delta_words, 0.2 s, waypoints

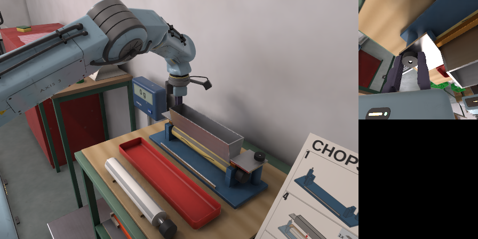R 2 417 827, 0 100 0, 18 0 -98, 26. Base. Camera 533, 0 49 87, 100 -1 0

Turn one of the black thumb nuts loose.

R left 1 away 1 ccw 1 close 26 B500501500
